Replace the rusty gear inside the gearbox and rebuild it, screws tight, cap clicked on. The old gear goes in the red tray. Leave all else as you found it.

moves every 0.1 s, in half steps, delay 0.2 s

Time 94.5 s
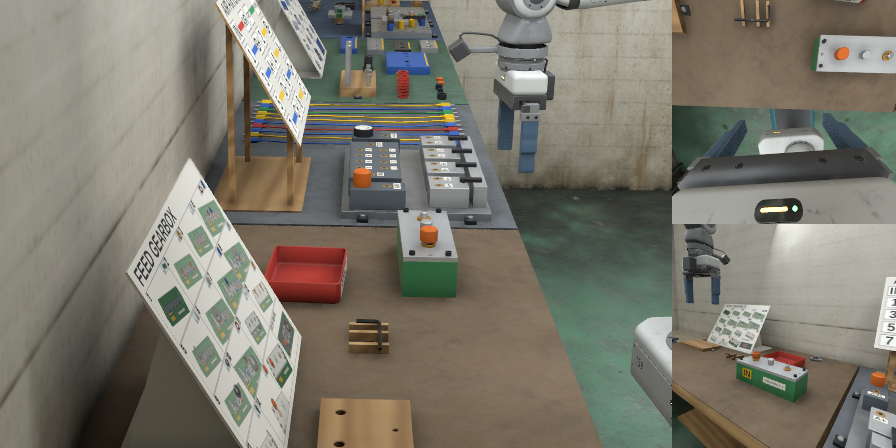C518 R563604631500600500490500600110e653545653

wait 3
Re500488500
R500502500e500480500
Re500476500
Re498474500
Re498470500
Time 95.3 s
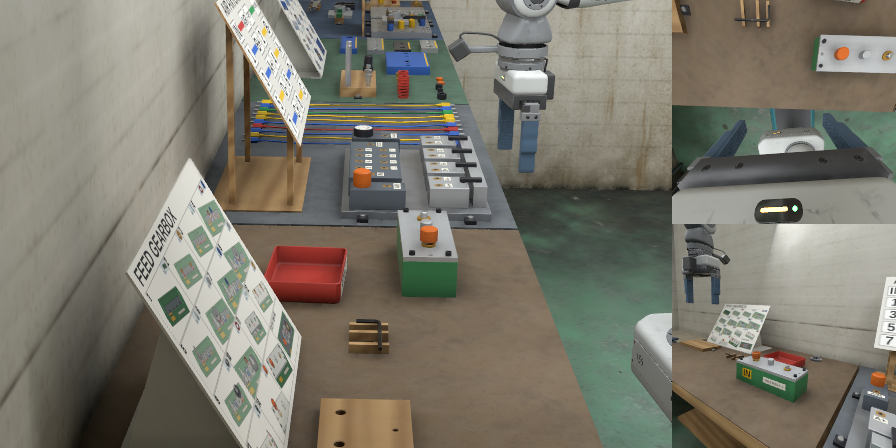C518 R563604631500600500490500600110e653542653

Re498466500
Re496464500
Re496462498
Re494460498
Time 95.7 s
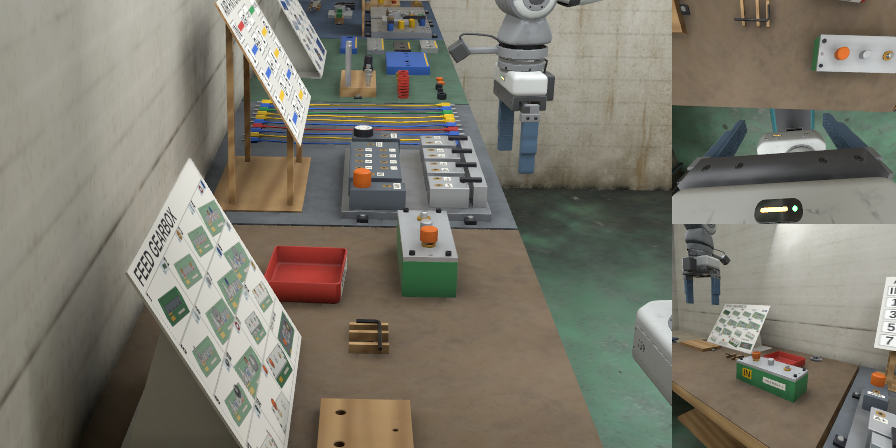C518 R563604631500600500490500600110e652534653

Re494458498
Re492458498
Re490458498
Re490458498
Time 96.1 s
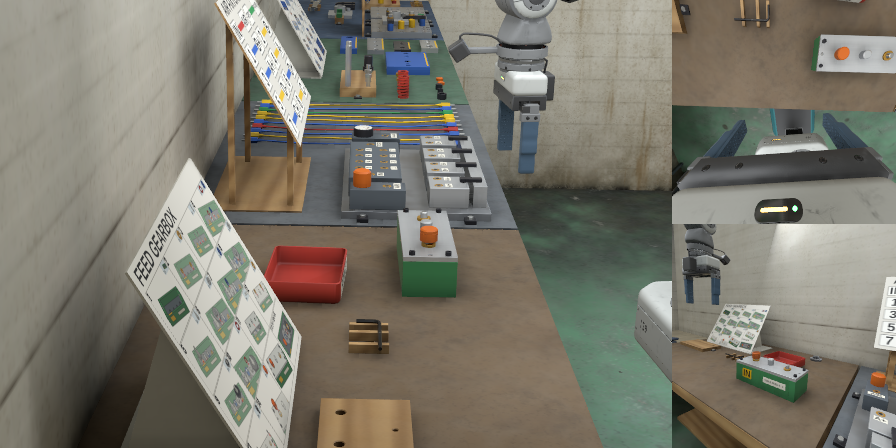C518 R563604631500600500490500600110e651525652

Re488458498
Re488458498
Re488460496
Re488464498
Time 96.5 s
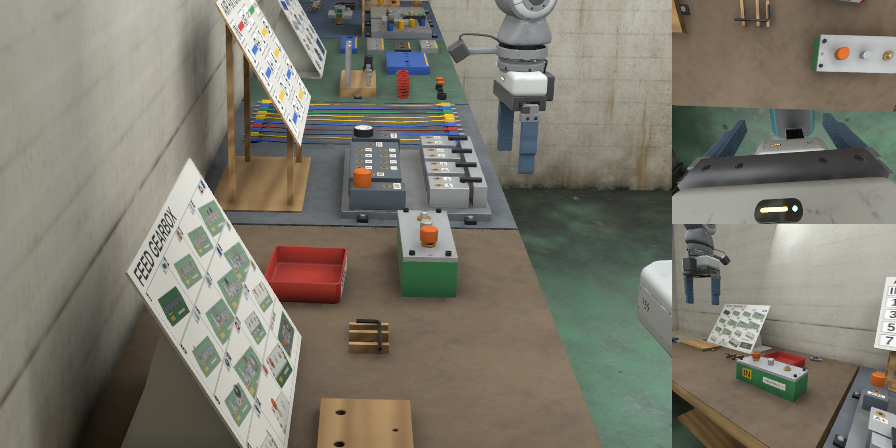C518 R563605631500600500490500600110e648516652

R500498500e488470498
Re490474498
Re492478498
hold
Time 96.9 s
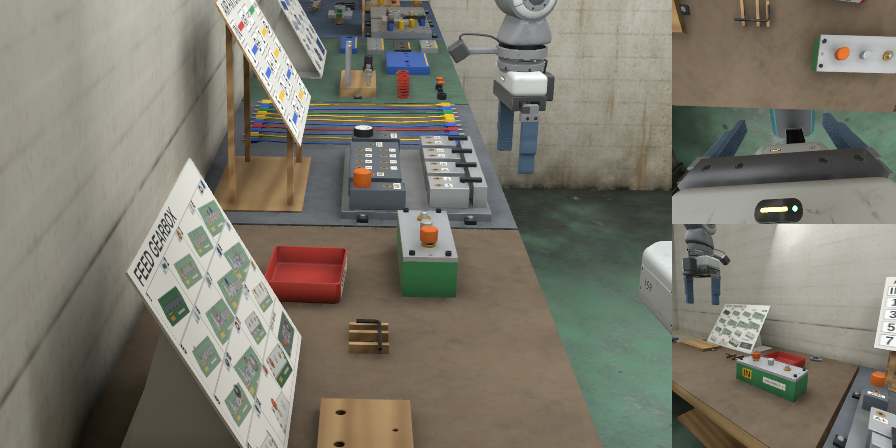C518 R563604631500600500490500600110e646509651

Re496490500
R500498500
hold
hold
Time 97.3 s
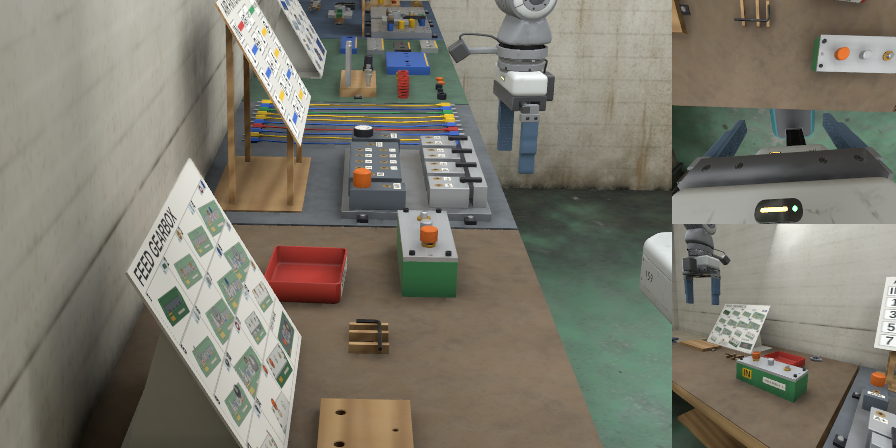C518 R563604631500600500490500600110e645507651

hold
B501500499
B507500492
B517500478
B528499461
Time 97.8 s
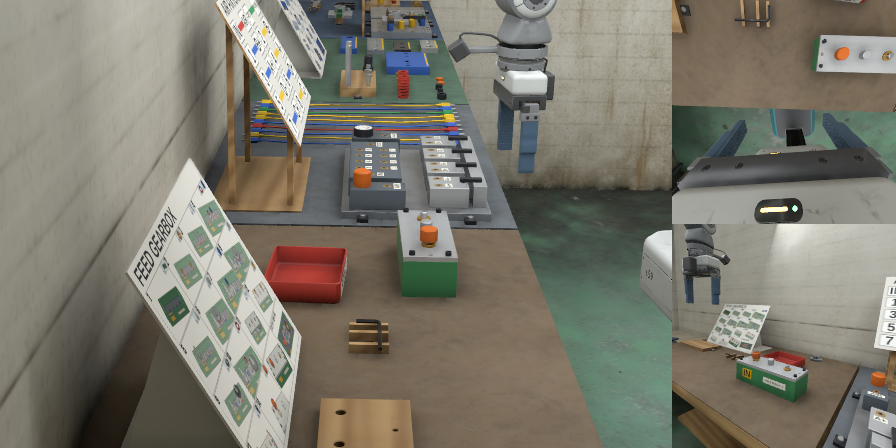C518 R563604631500600500490500600110e644507651

R494502502 B536499448
B539499440
R500500500 B537498436
B531498440
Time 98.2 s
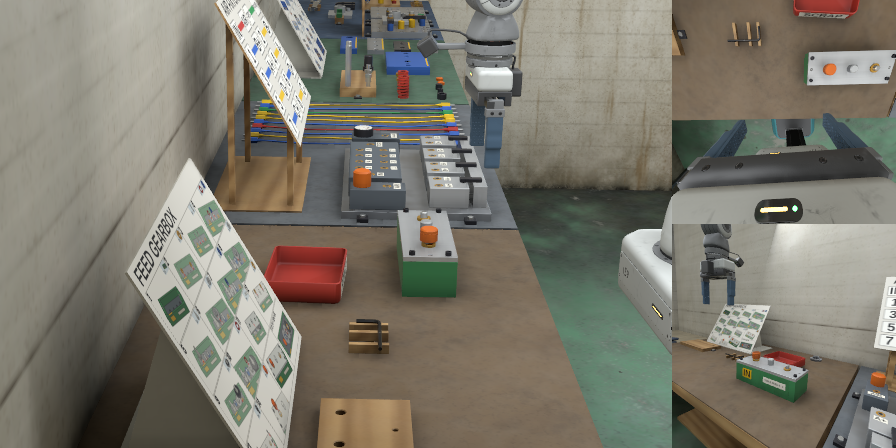C518 R548604639500600500498500600110e629507652

B520497454
B509496473
hold
R504498498
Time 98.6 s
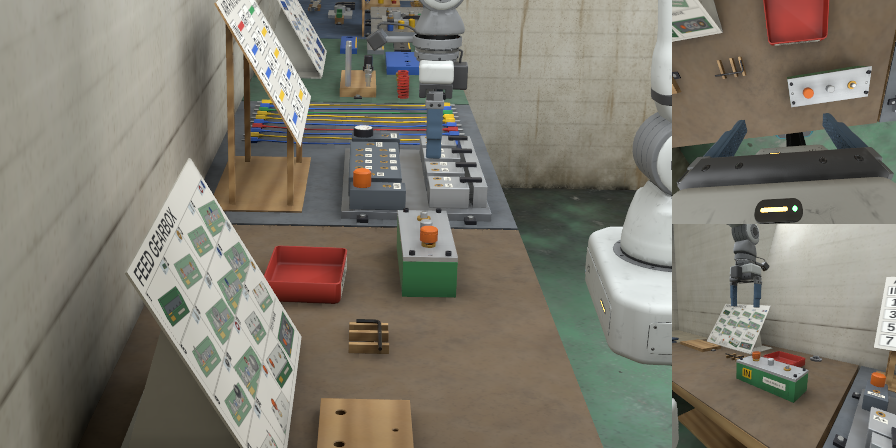C518 R535604651500600500510500599110e619507654

hold
hold
hold
hold
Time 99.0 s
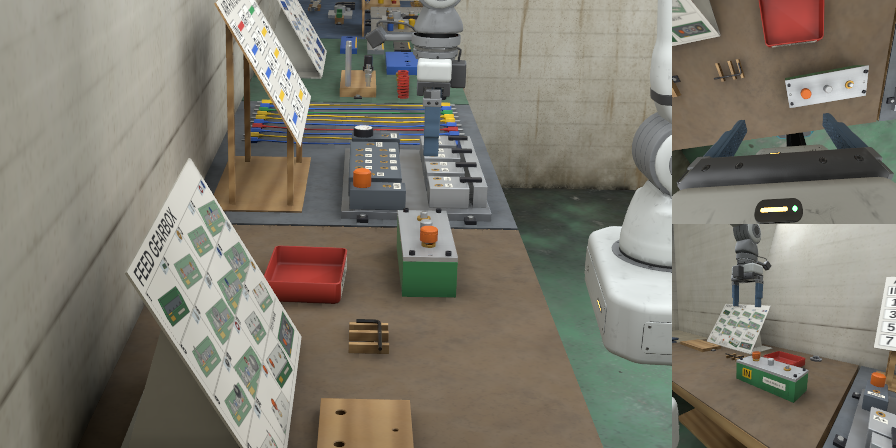C518 R535604651500600500510500599110e619507654

hold
R500504500500500500460 B500500500
R500524504500500500460
R502548508500500500460
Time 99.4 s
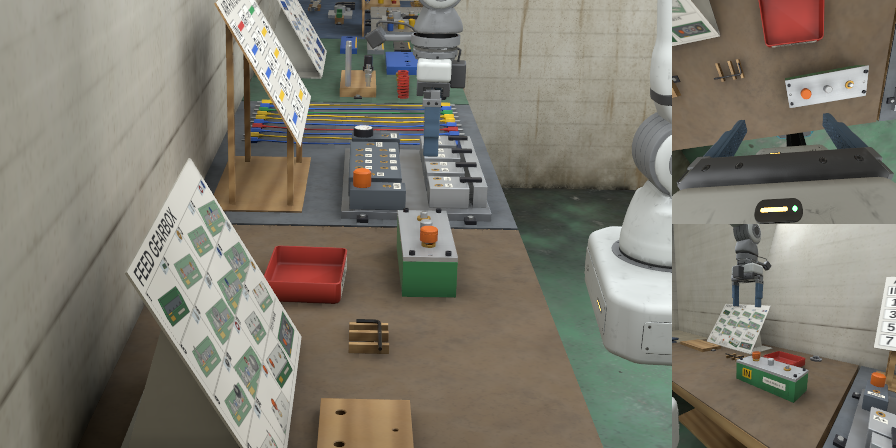C518 R535604651500600500510500599110e619507654

R502570518500500500460
R504584532500500500460
R506590544500500500460
R506590550500500500467
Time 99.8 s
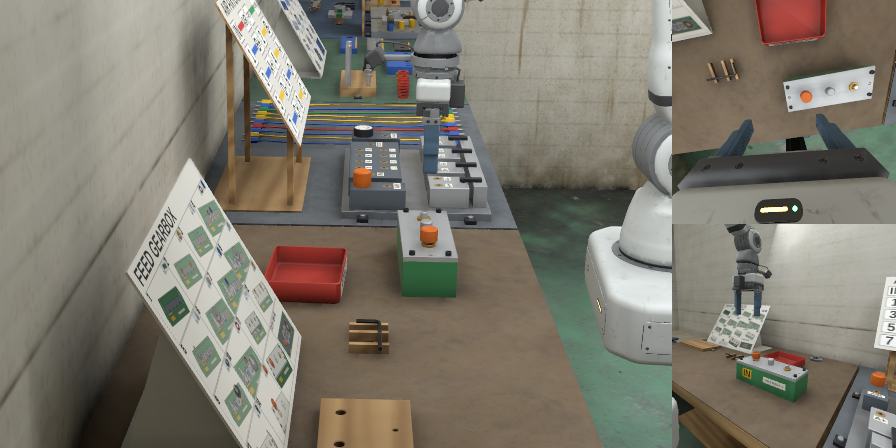C518 R536616654500600500510500599081e612508654

R506582546
R506568536
R506544522
R504522512
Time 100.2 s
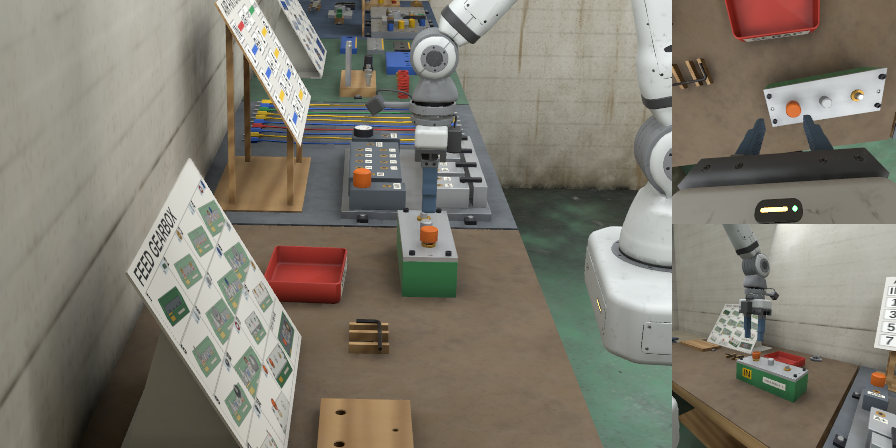C518 R537635664501600499510500599045e600510657

R502508506
R500502502
hold
hold
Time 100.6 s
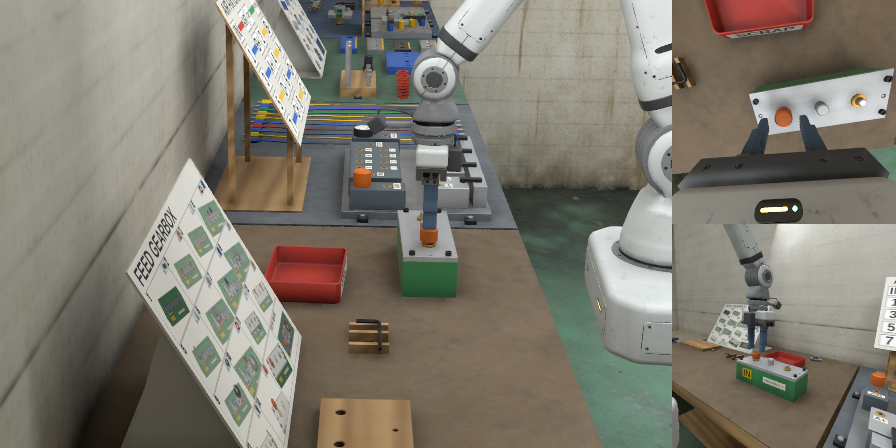C518 R538640666500600500510500599044e598511658

hold
R500502500
R498506500
R498514498
R498518498
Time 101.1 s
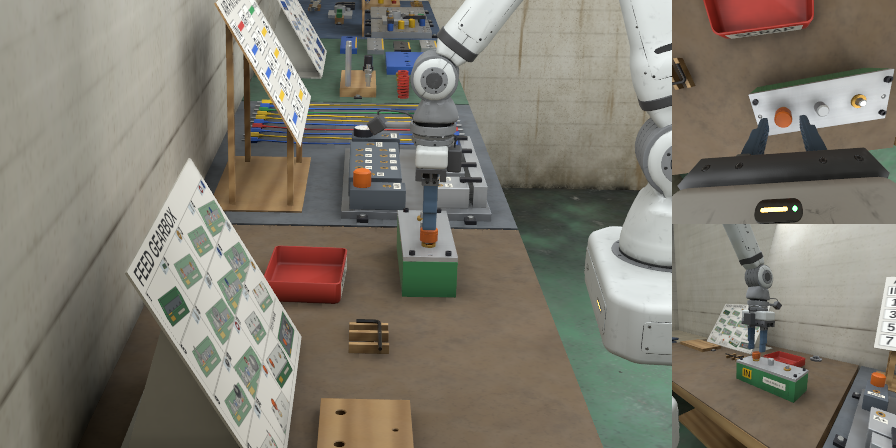C518 R537641666500600500510500599044e597511658

R500522500
R502520500
R500514500
R500508500
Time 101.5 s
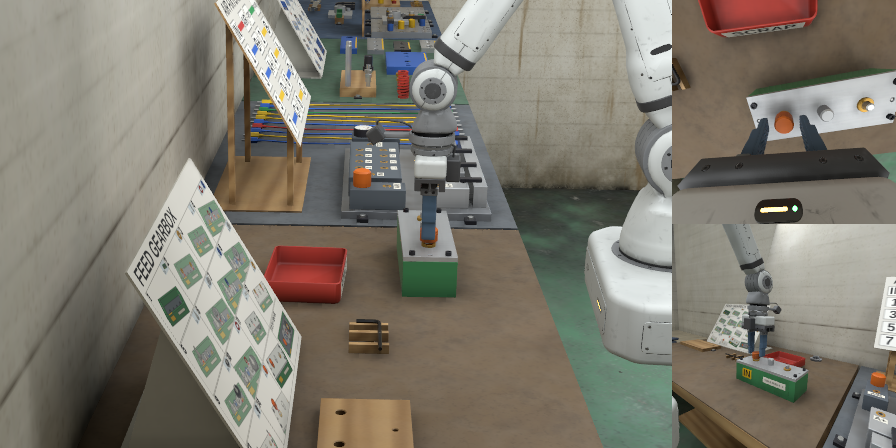C518 R537645666500600500510500599044e593513659

hold
R500502500
R500500500500500500460
R500500500500500500460
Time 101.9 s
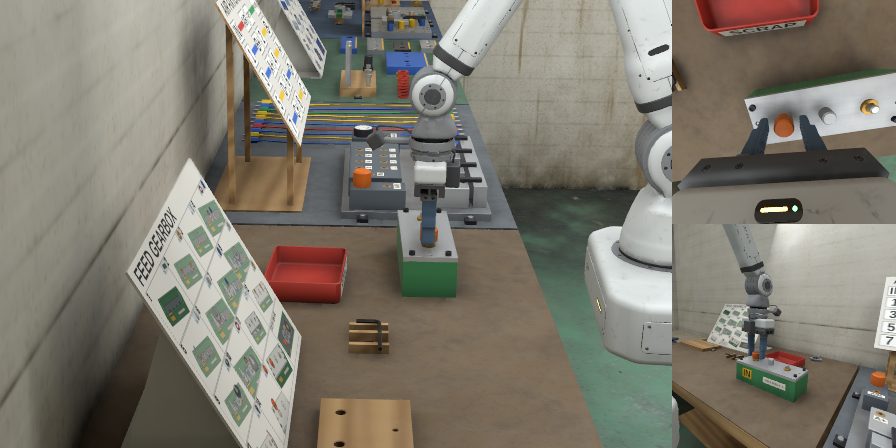C518 R537646666500600500510500599044e592513659

R500500500500500500460
R502500500500500500461
hold
hold
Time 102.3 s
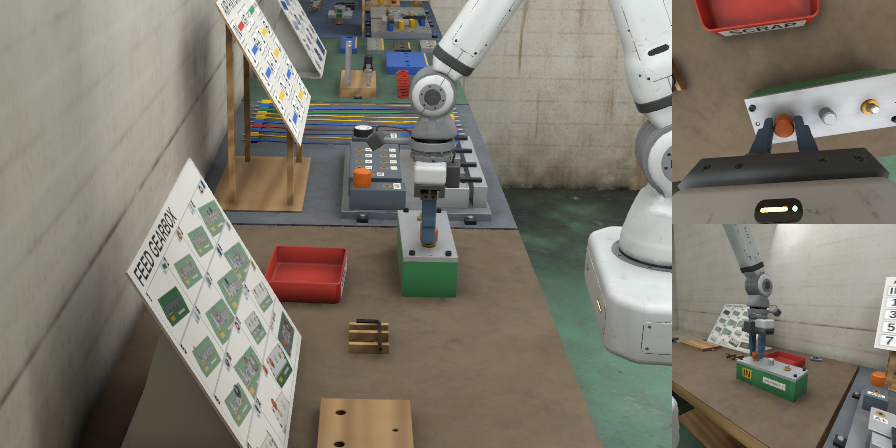C518 R537646666500600500510500599027e592513659

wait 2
R500496500
R500490500
R500484500
R500480500
R500480500
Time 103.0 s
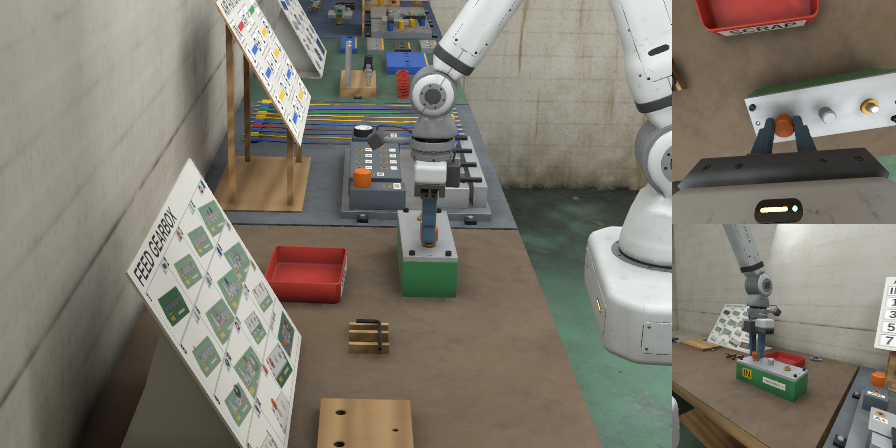C518 R537645666500600500510500599027e594513658

R500480500
R498480504500504500500
R490482510500510500500
R478488526500520500500
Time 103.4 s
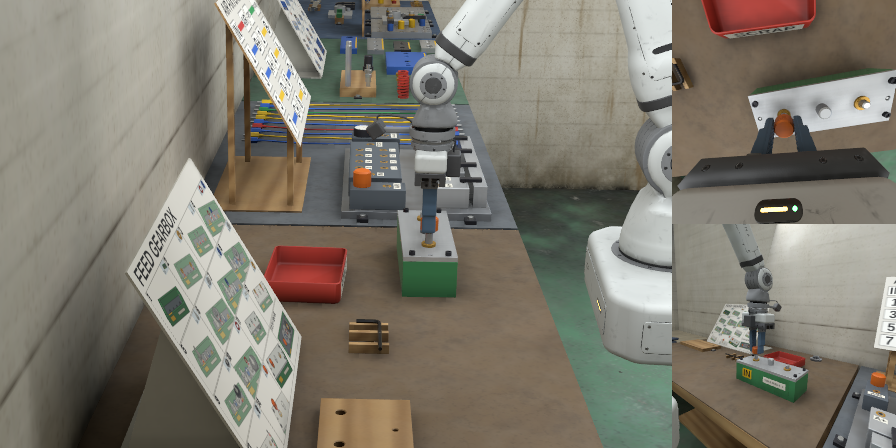C518 R537641666500600500511500599027e597511658

R464494542500528500500
R449500556500532500500
R439508565502532500500
R435520569502532500500
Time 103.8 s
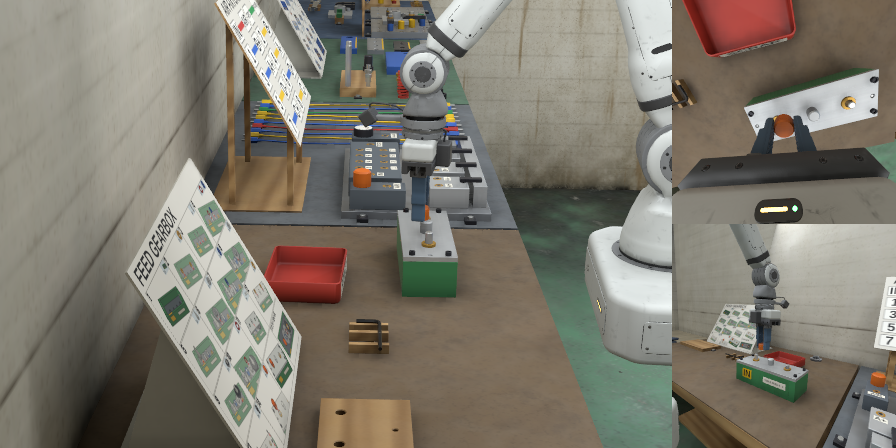C518 R531638673500600500527500596027e592513661

R435532571500534502500
R435542571500534502500
R437548567502532502500
R445552560502532500500
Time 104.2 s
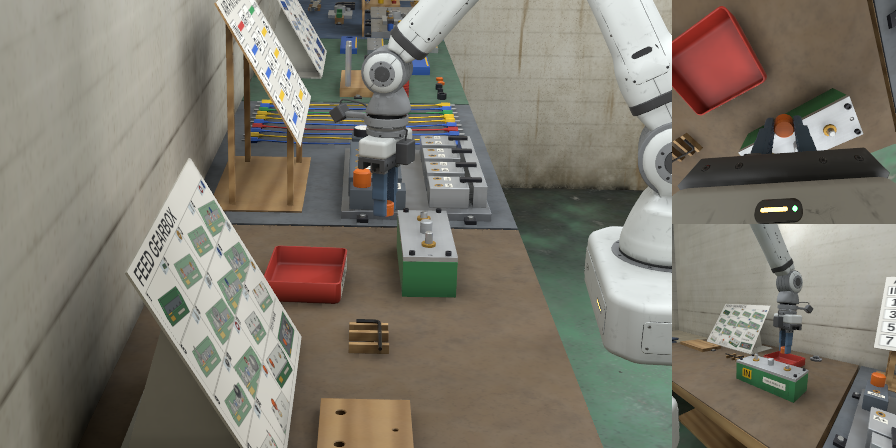C518 R517644688500600499550500586027e578521670

R458554548502530500500
R474554530500522502500
R486550514500514502500
R496542504
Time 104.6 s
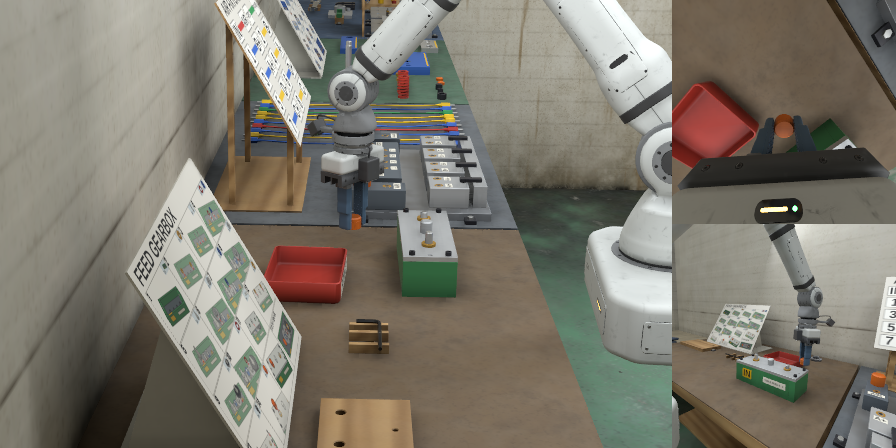C518 R506655700501600500569499573027e566531677

R500534500
R500524500
R500514500
R500506500
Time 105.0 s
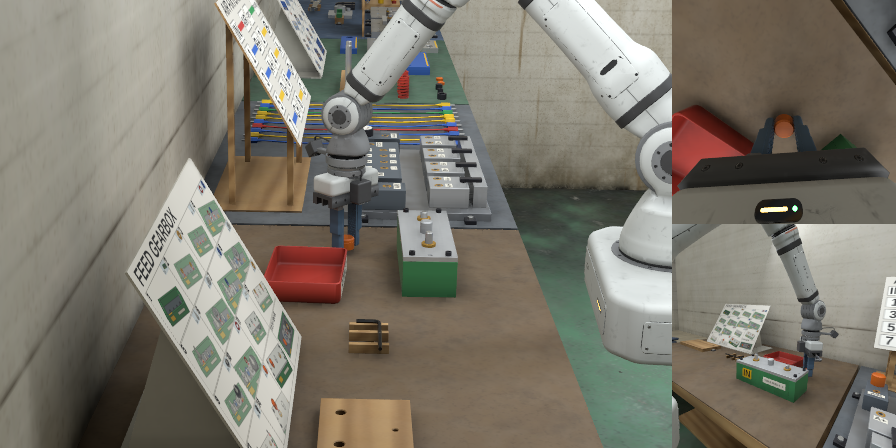C518 R505664701500600500572500570027e562535679

hold
hold
R500500498500500500511
hold
hold
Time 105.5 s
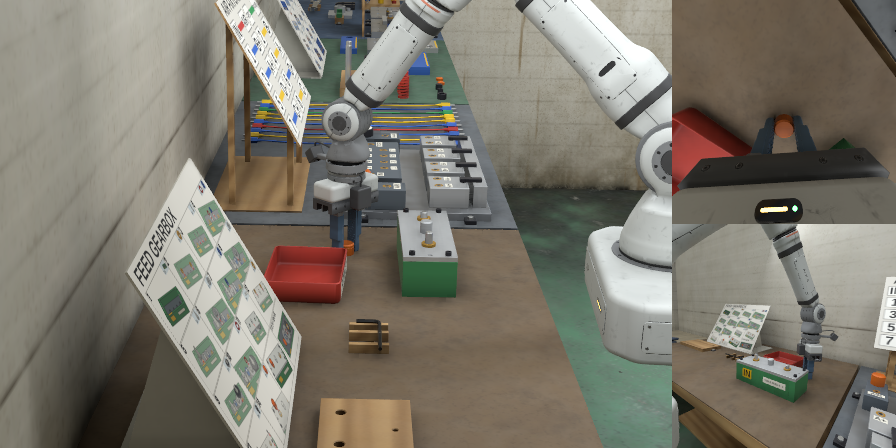C518 R505665701500600500572500570027e561536679

hold
hold
hold
R500490500
R500480500
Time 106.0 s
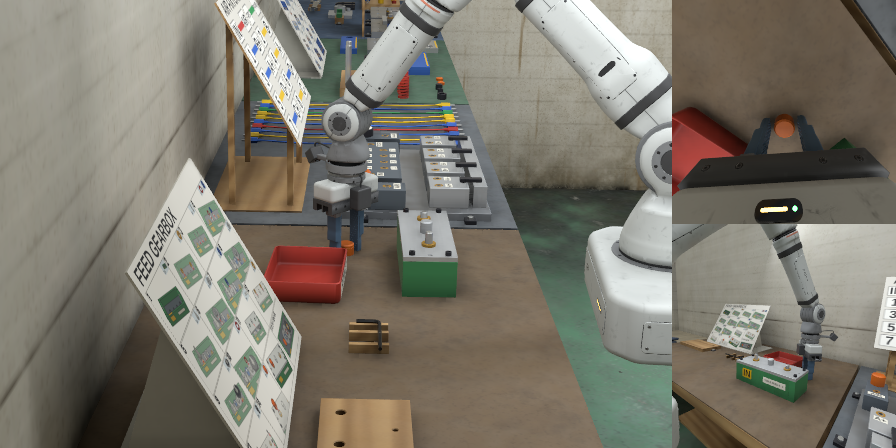C518 R505665701500600500572500570038e561536679

R502470500
R502466500500502500484
R504460498500506500500
R508456492500514500500
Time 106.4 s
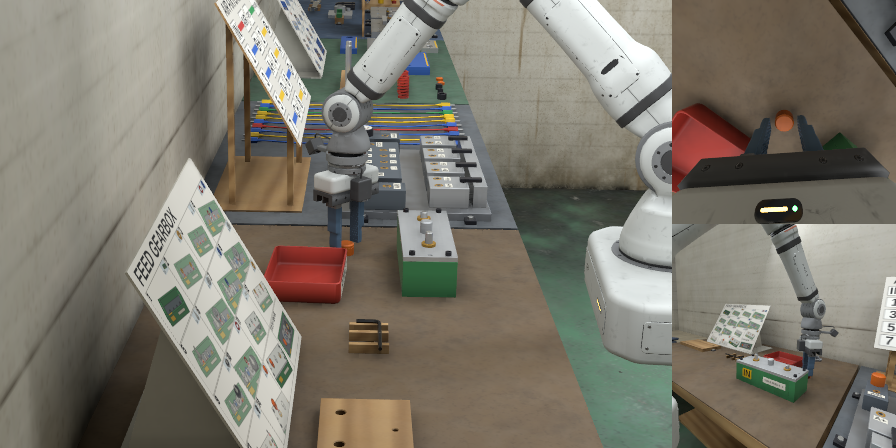C518 R505660701500600500572500569038e564533678

R518454478500536500500
R530456462500558500500
R542456448500570500500
R551458440500576500500
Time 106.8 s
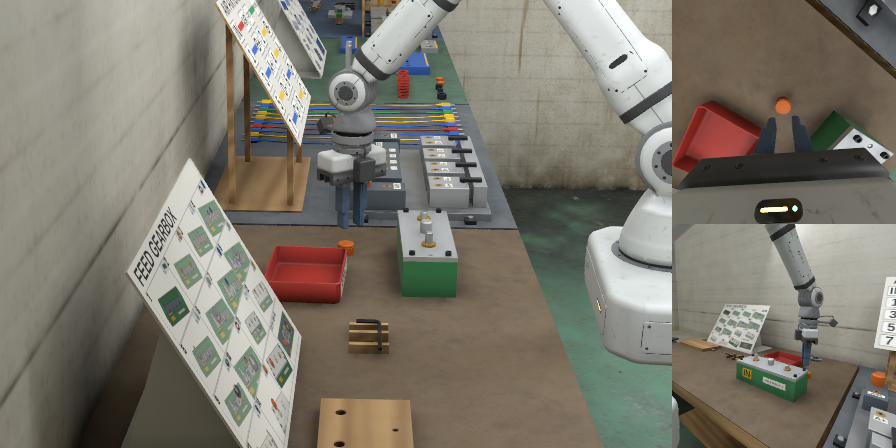C518 R509650696500600500588500548022e572526674

R555462436500580500500
R555468436498580500500
R555474436498580500500
R555478436498580498500
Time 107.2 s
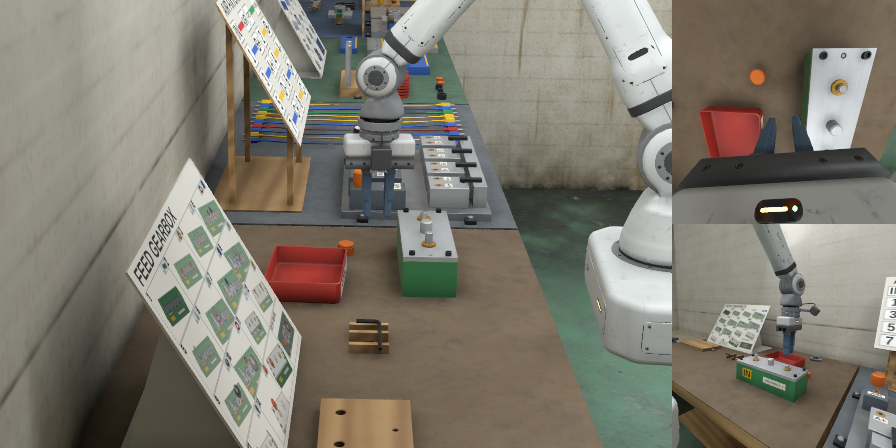C518 R521642683499600500600501492022e584517666

R555482436498580498500
R555488436500580500500
R555494436500580500500
R553500436498580500500
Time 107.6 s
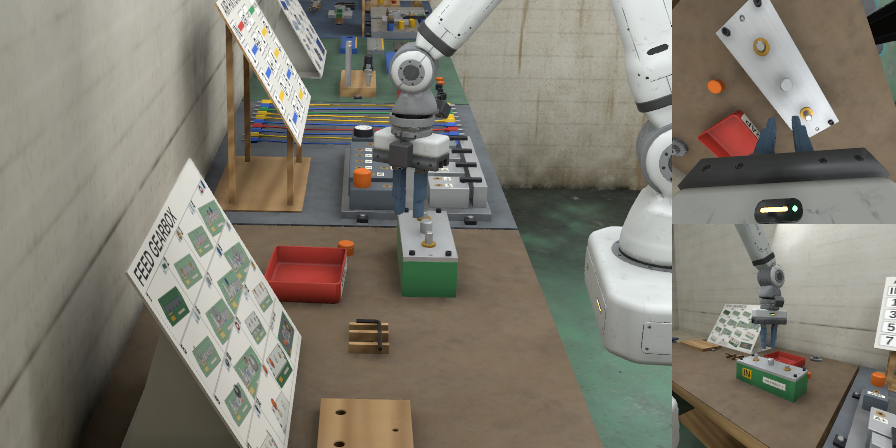C518 R533638669500600500577501436022e596512659

R544508446498574500500
R536516458500566500500
R522526472500546498500
R510530486498524498500
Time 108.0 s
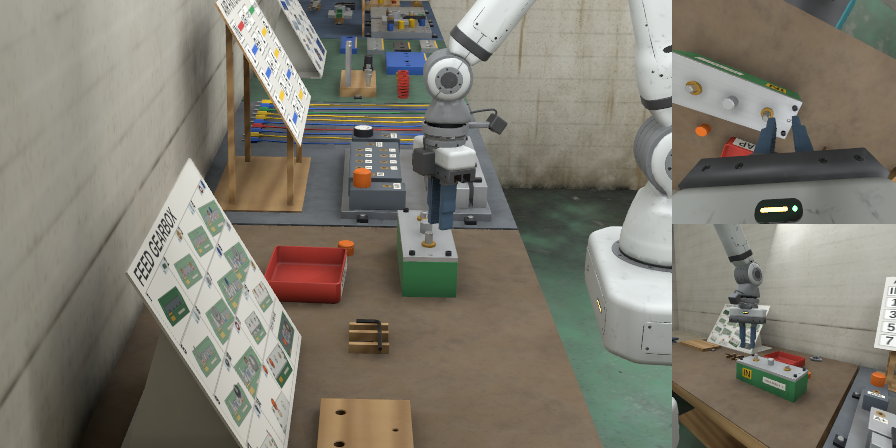C518 R543640657500600501532501405022e603510655

R504526496498510500500
R502518500
R500508500
hold
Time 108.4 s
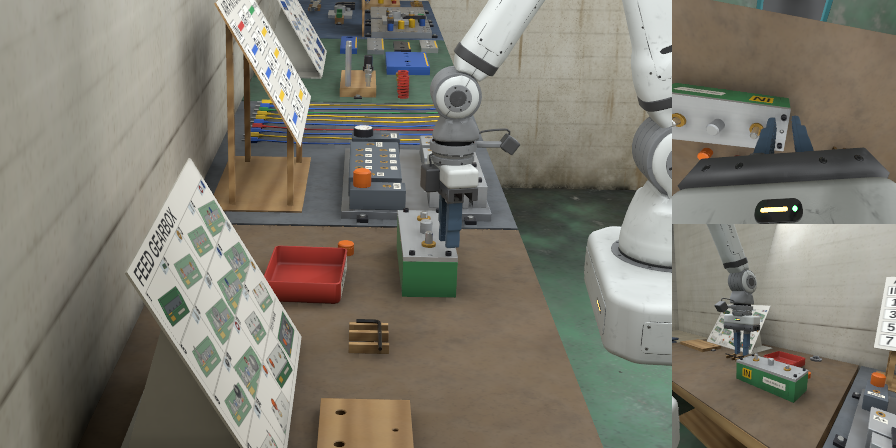C518 R544645655500600500521500402022e598511654

R500500500
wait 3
R500502500
R498506500
R498512500
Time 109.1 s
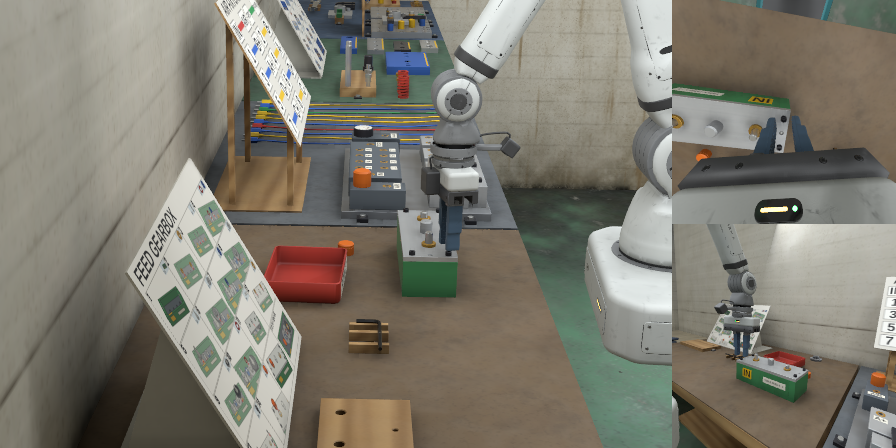C518 R544646655500600500521500402022e598511654

R498516500
R500514500
R500508500
R500504500
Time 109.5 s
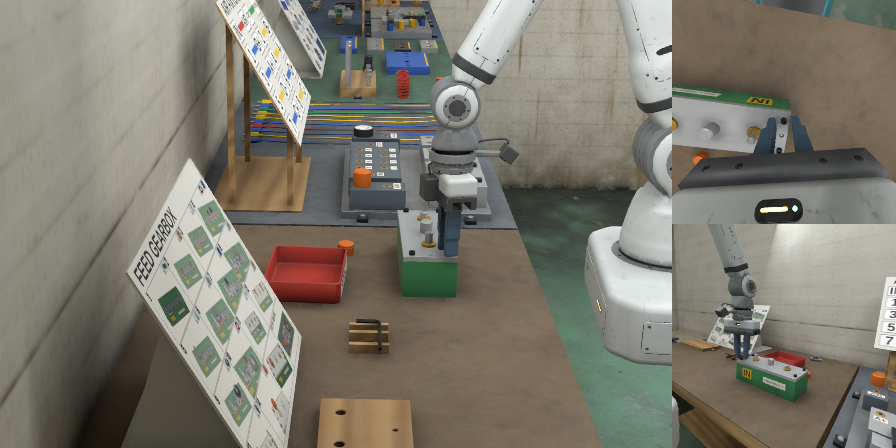C518 R544648655500600500521500402022e595512654

hold
hold
R500500500500500500478
hold
hold
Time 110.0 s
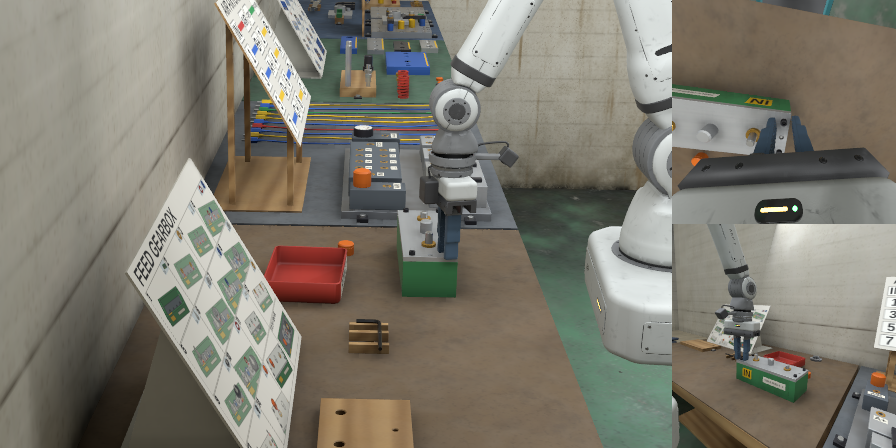C518 R544649655500600500521500402019e594512654

hold
hold
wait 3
R500500500500450500500
R500500500500400500500
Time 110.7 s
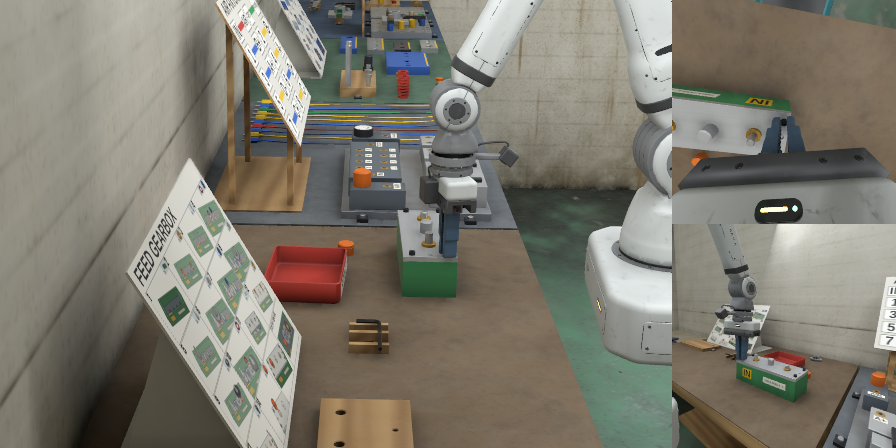C518 R544649655500600500521500402008e594512654

R500500500500382500500
R500500500500380500500
R500500500500380500500
R500500502500382500500
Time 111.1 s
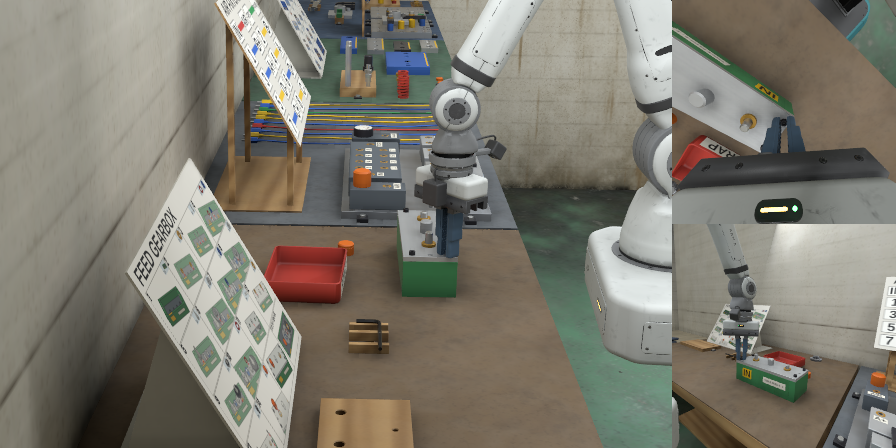C518 R544649655500600500579500439008e594512654

R498500502500382500500
R498500502500382500500
R498500502500382500500
R496500502500380502500
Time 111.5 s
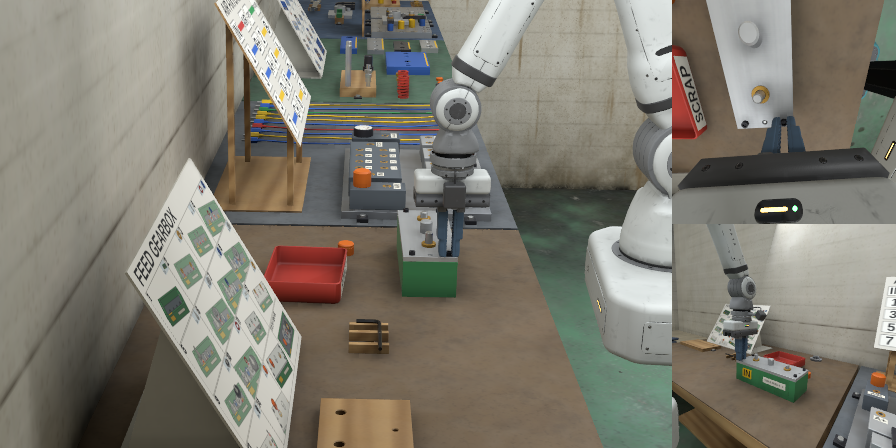C518 R544649655500600500597500524008e594512654

R496500502500380502500
R496500500500382502500
R496500500500382502500
R494500500500382502500
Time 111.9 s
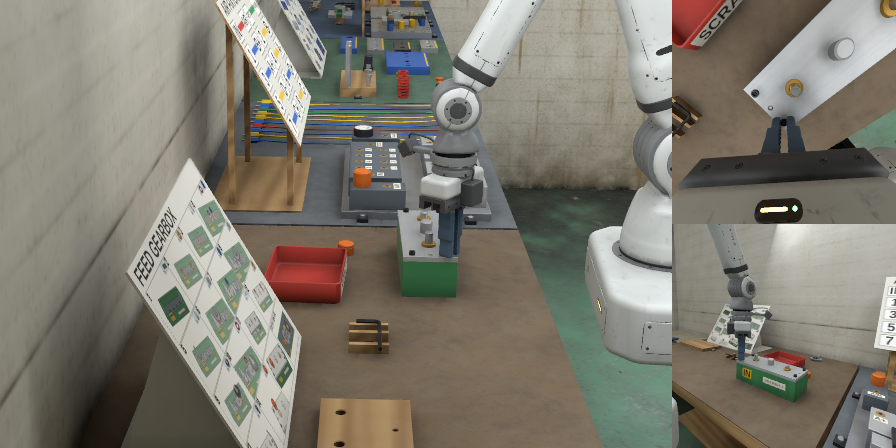C518 R545649655500600500541500591008e595512654

R494500500500382502500
R494500498500380502500
R494500498500380502500
R496500498500382502500
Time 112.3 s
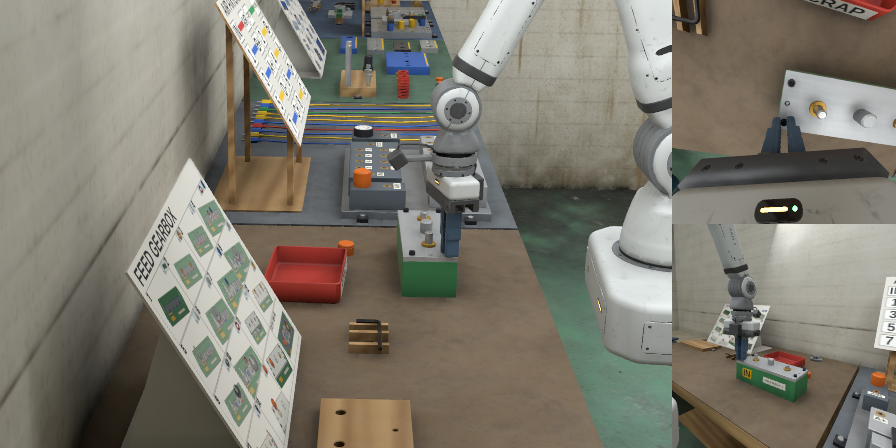C518 R545649655500600500455500589008e595512655

R496500496500382502500
R496500496500380502500
R496500496500380500500
R498500496498382500500
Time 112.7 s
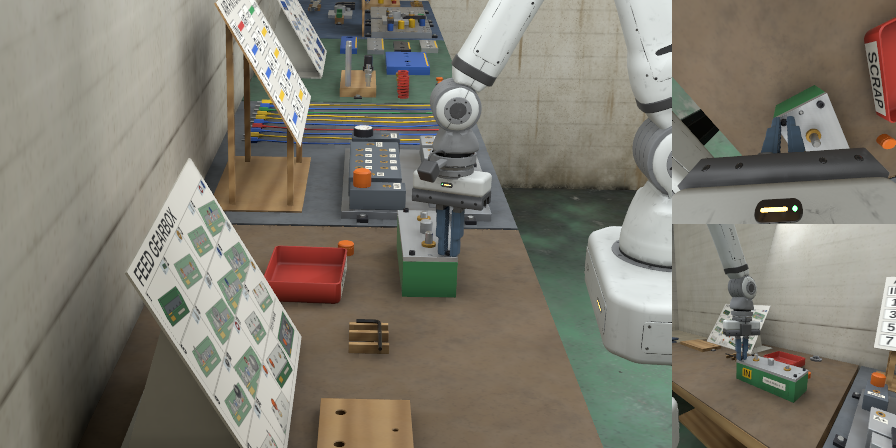C518 R544649656500600500402500520008e595512654

R498500496498382500500
R498500496498382500500
R500500496500380500500
R500500496500388500500
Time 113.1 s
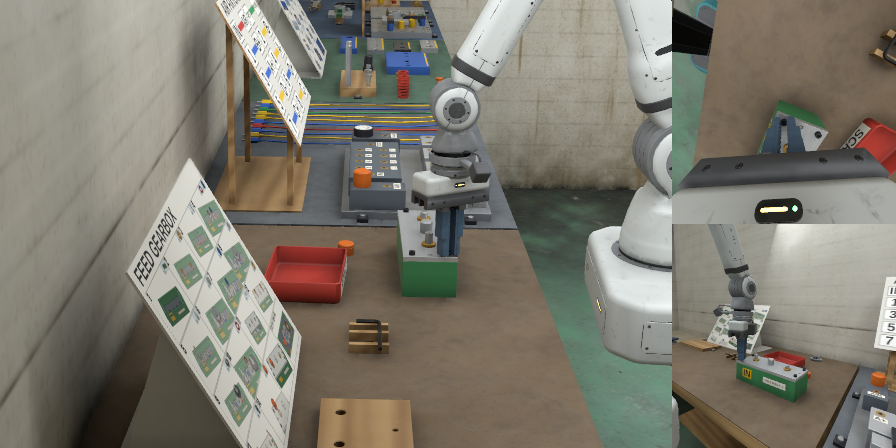C518 R544649655500600500423500436008e594512655

R500500498498432500500
R500500498498476500500
hold
hold
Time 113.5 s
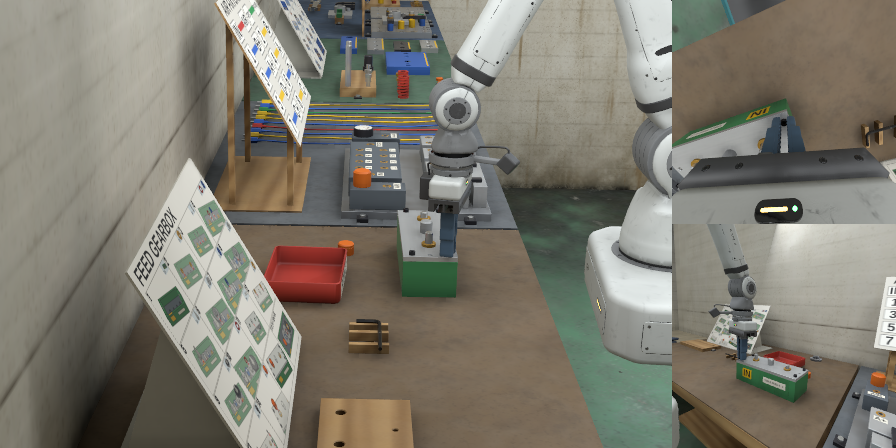C518 R544649655500600500476500403008e594512654

R500500498500550500510
R500500498500600500507
R500500498500618500500
R500500498500620500500
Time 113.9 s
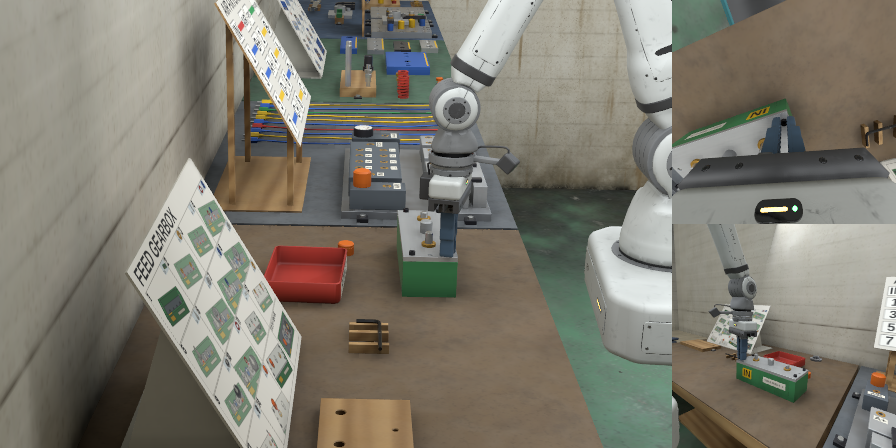C518 R544649655500600500454500411009e594512654

R500500500500620500500
R500500500500620500500
R500500500500620500500
R500500500500618500500
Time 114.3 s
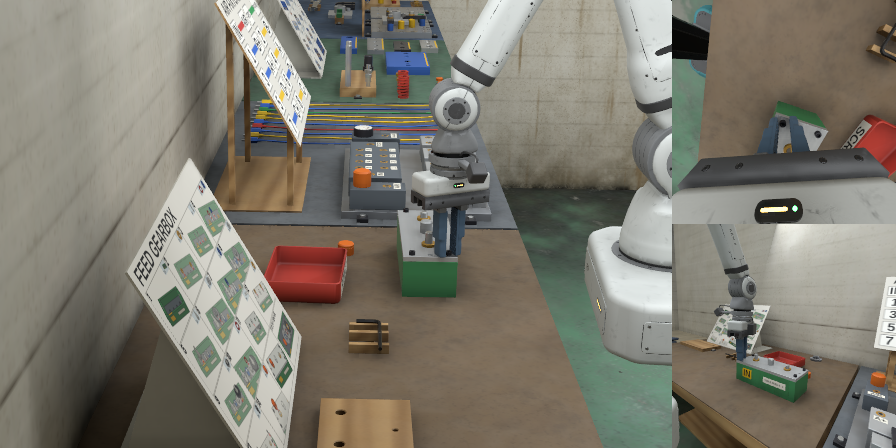C518 R544649655500600500402500481015e594512654

R500500500500618500500
R500500500500618500500
R500500500500618500500
R502500500500618500500
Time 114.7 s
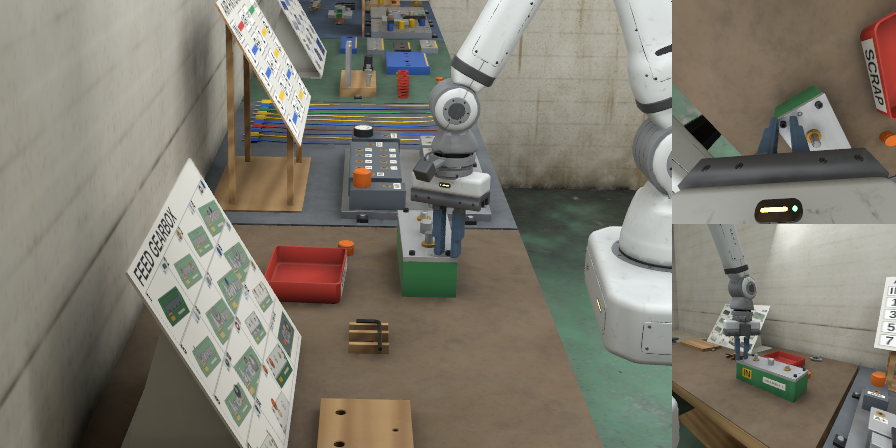C518 R544649655500600500424500565015e594512654

R502500500500620500500
R500500500500620500500
R500500500500618500500
R500500500500618500500
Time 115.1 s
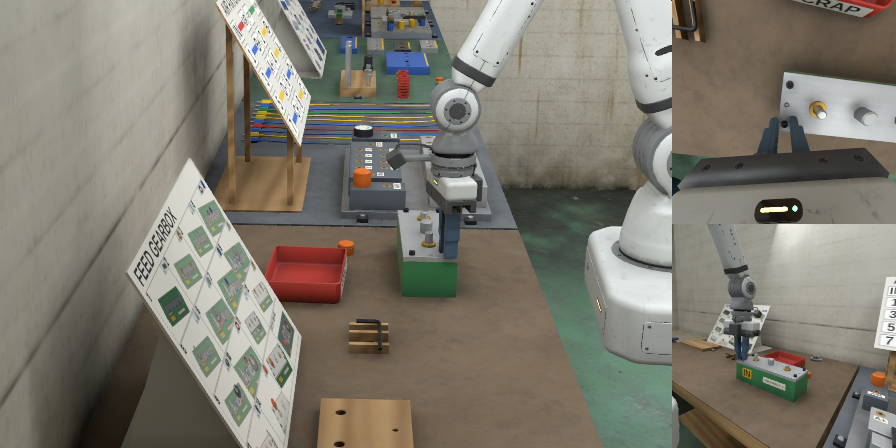C518 R544649655500600500504500600015e594512654

R500498500500618500500
R500498500500618500500
R500500500500618500500
R500500500500620500500
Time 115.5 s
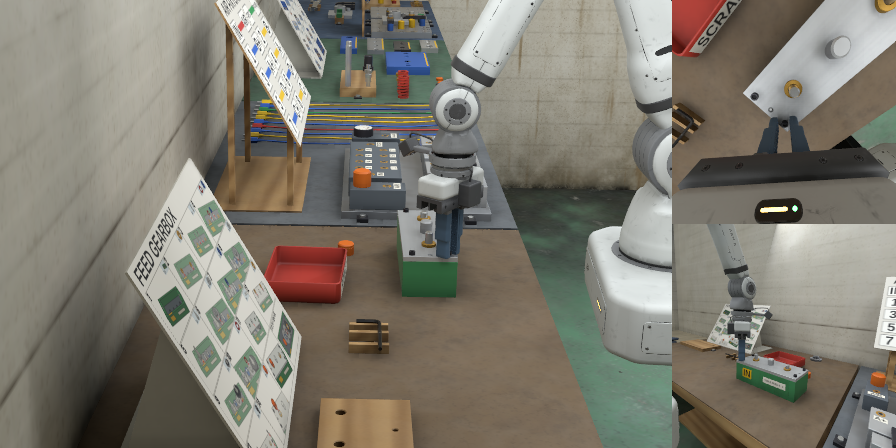C518 R544649655500600500580500560015e594512654

R500500500500620500500
R500500500500618502500
R500500500500618502500
R500500500500618500500
